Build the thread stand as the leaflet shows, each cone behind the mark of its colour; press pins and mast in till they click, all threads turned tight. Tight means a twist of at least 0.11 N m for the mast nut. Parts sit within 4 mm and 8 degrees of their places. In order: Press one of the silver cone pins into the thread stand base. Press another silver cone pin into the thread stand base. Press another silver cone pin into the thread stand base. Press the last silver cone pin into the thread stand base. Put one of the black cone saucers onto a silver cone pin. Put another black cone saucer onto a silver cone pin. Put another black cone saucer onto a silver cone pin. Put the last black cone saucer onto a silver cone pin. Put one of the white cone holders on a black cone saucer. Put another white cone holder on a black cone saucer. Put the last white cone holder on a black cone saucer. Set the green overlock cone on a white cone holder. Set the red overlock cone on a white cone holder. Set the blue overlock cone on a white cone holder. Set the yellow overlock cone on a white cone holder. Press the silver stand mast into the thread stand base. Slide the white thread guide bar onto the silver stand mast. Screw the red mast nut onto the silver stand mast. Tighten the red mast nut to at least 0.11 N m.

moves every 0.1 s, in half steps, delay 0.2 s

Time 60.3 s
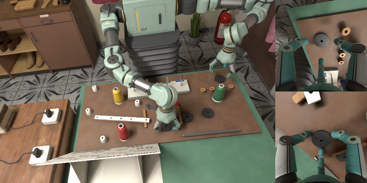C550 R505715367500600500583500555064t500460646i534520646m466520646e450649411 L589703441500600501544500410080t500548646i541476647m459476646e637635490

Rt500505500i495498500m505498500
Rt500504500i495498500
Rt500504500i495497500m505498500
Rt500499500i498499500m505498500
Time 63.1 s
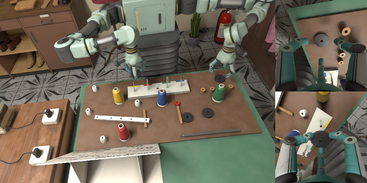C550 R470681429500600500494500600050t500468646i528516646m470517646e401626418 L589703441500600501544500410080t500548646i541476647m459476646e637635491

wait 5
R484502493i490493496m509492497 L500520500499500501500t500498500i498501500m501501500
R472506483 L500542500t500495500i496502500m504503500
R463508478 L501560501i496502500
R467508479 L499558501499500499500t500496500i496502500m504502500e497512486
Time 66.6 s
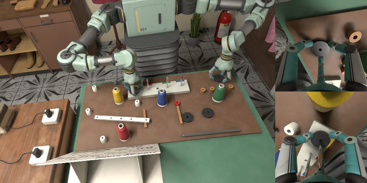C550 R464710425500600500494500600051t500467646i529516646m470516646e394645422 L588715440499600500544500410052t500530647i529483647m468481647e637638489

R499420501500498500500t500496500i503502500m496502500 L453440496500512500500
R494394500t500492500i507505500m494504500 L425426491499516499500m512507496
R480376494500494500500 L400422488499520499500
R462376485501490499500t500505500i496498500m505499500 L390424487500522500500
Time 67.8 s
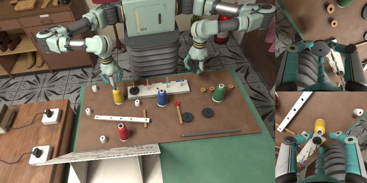C550 R440681413501600500481500598051t500466646i528516646m471517646e373624438 L548687435500600499517499401049t500530647i528485646m469482647e617628449

R385554449499486501500 L411484491501510501500
R389556450499488501500m498501501 L441500495499506501500
R398556453499490501500 L472508497
R409554458499492501500
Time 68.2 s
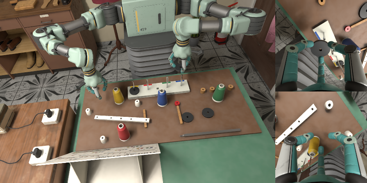C550 R419689404501600500473500596048t500468647i527516646m472516646e364627448 L528681433501600500507500400049t500530647i528484646m469482647e598623433

R430542468
R452530478
hold
R493502499
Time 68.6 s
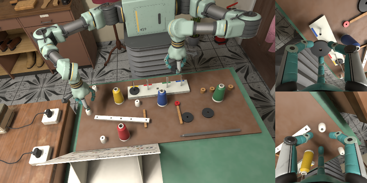C550 R403699396500600500468500595050t500467647i529516647m472516647e361631453 L524682432500600499506499400049t500530647i528484646m469482647e594624430

hold
R504494504
hold
hold
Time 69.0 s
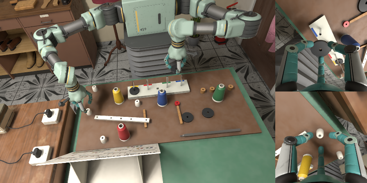C550 R399701395500600500468500595050t500467647i529516647m472516647e361632453 L524682432500600499506499400049t500530647i528484646m469482647e594624430

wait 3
R504496501 L504498504
R506496503 L506498503
hold
R504496501
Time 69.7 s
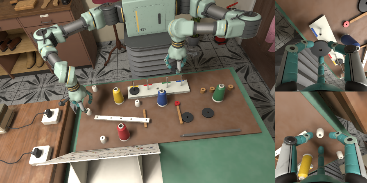C550 R400701395500600500468500595050t500467647i529516647m472516647e361632453 L524682433500600499506499400049t500530647i528484646m469482647e595624430

hold
hold
hold
hold
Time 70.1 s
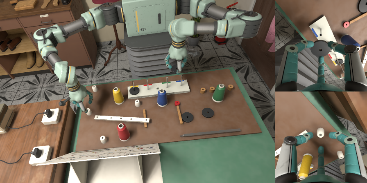C550 R400701395500600500468500595050t500467647i529516647m472516647e361632453 L525682432500600499506499400049t500530647i528484646m469482647e595624431

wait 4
L518502496
L532504487
L544508481
L541508481
L528512488
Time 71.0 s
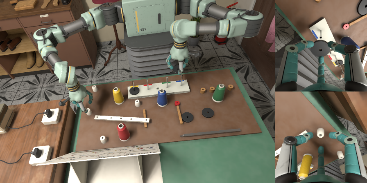C550 R400701394500600500468500595050t500467647i529516647m472516647e361632453 L528683431500600499506499400049t500530647i528484646m469482647e597625432

L513516496500500500500
R500498503 L504520501
L500520503
L501520504
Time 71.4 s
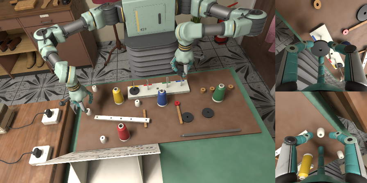C550 R400701395500600500468500595050t500467647i529516647m472516647e361632453 L532685429500600500506500400049t500530647i528484646m469482647e602626435

L503520503
L503520503
L501516501
L500510503
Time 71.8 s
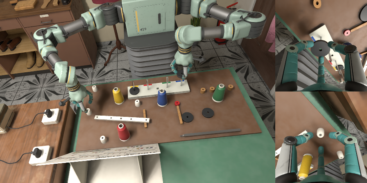C550 R400701395500600500468500595050t500467647i529516647m472516647e361632453 L532689429500600500506500400049t500530647i528484646m469482647e602628435

Lt500491497i490504498m513506497
hold
hold
L501520501
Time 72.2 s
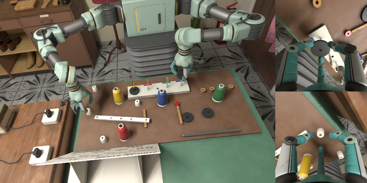C550 R400701395500600500468500595050t500467647i529516647m472516647e361632453 L532691429500600500506500400049t500529646i528484646m469482647e602630435

L501544501i489505496m512507496
L501566501
L503572500
L503568503
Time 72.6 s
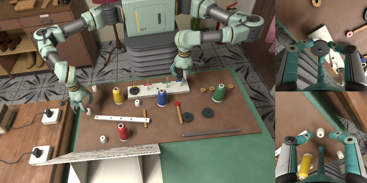C550 R400701395500600500468500595050t500467647i529516647m472516647e361632453 L532696429500600500506500400049t500529646i528484646m469481647e602632435

L503558503
L503546503
L501534501t500494498i492503498m509505497
Lt500498499i497501499m503502499
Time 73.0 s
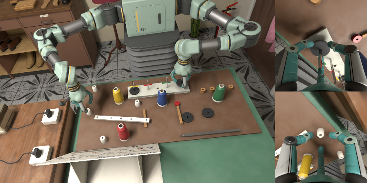C550 R400701395500600500468500595050t500467647i529516647m472516647e361632453 L532707429500600500506500400049t500529646i528484646m469481647e602640435

L500502503t500501500i501500500m499500500
L500480503t500502500i502499500m498499500
L501458501t500503500i503498500m498498500
L507430493t500504500i503498500m497498500
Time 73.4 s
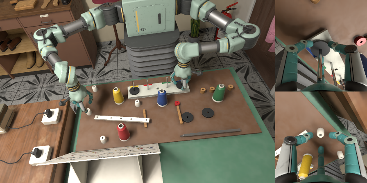C550 R400701395500600500468500595050t500467647i529516647m472516647e361632453 L532711429500600500506500400052t500531646i529484646m468481647e602643435

L515412482t500512500i508495500m493496500
L528408457m495498500
L542420435m498499500
L555444413
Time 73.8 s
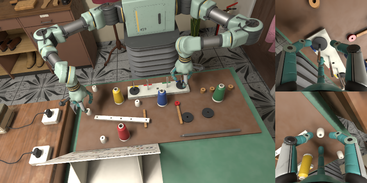C550 R400701395500600500468500595050t500467647i529516647m472516647e361632453 L533699427500600499506499400065t500539647i535480646m463478647e603637435

L564468401t500504500i504498500m497499500
L569490396t500505500i504498500m496498500
L569506393
L567520395500500500500
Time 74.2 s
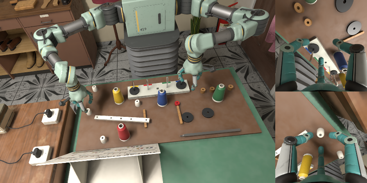C550 R400701395500600500468500595050t500467647i529516647m472516647e361632453 L542690412500600500506500400075t500545646i539477646m461477647e607628439

L564530398
L560542408
L552550419
L539552443499498499500
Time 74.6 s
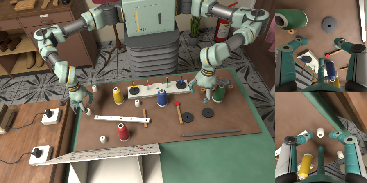C550 R400701395500600500468500595050t500467647i529516647m472516647e361632453 L553694393499600501506501400080t500548646i541476646m458476647e607628439

L524544464
hold
hold
L500498503
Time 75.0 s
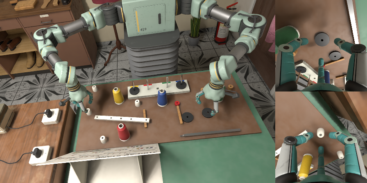C550 R400701395500600500468500595050t500467647i529516647m472516647e361632453 L559703383500600501507501400080t500548646i541476646m458476647e605633437

hold
hold
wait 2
L500520503t500495500i496502500m504502500
L500542500
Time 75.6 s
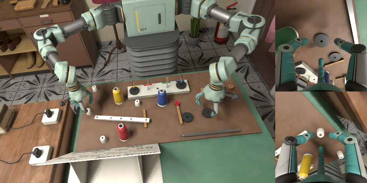C550 R400701395500600500468500595050t500467647i529516647m472516647e361632453 L559703383500600500507500400080t500548646i541476646m458476647e604633437

L500560500t500495500i496502500m504503500
L500558500t500498500
L501548501t500495499i493504499m507504499
L501532504t500498500i498501500m503501500
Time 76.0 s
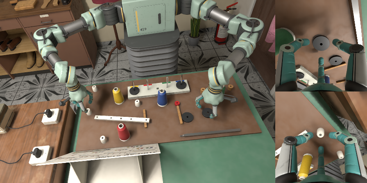C550 R400701395500600500468500595050t500467647i529516647m472516647e361632453 L559710383500600501507501400071t500543646i538478646m462478647e604637436

L503516503t500495500i494503500m507503499
Lt500501501i502499501m498499501
Lm498499500
Lm497498500
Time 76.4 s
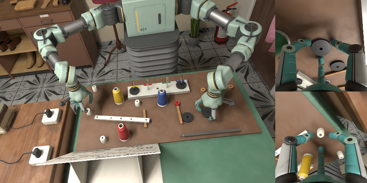C550 R400701395500600500468500595050t500467647i529516647m472516647e361632453 L559715383500600500507500400062t500539646i534481646m467481646e603641436

L500502503i503498501m496498501
Li504498501
Lt500502500
Lt500496500i498501501m502502501
L501500504t500495500i496502500m504503500
Lt500495500m504503500
